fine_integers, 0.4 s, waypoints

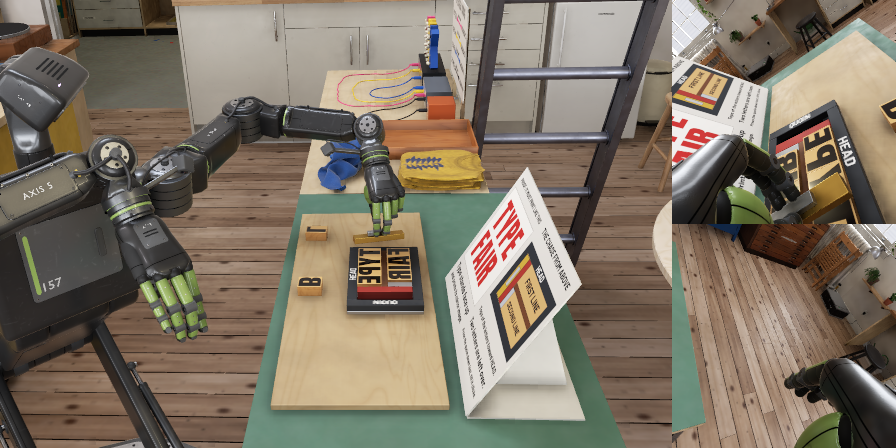R 423 30 265, 0 0 -100, 100 0 0, 96, tips 15 -12 123, 21 106 124, 4 106 125, -13 107 122, -28 104 102. L 233 609 99, 13 -7 -99, -87 48 -15, 7, tips 15 -36 123, 24 -58 125, 6 -59 124, -10 -43 56, -22 -42 51. Base. Camera 1197 -317 828, -68 56 -47, 65 76 -3
42318,2952,26533,22207,22211,-23,9600,1496,-1207,12305,2111,10566,12424,395,10633,12532,-1254,10669,12163,-2814,10436,10223,23256,60912,9869,-15583,26327,-1952,739,1489,-3602,12334,2354,-5807,12464,556,-5873,12405,-989,-4262,5592,-2190,-4187,5053,0,0,0

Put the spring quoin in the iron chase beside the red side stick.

42355,2947,26502,22210,22213,-36,9600,1492,-1201,12307,2112,10562,12425,393,10631,12533,-1256,10666,12164,-2816,10434,10224,30411,55021,9025,-13390,26786,-2814,0,1615,-4933,11862,2235,-5117,12202,590,-5360,12198,-999,-4281,5577,-2116,-4108,5119,0,-3,2
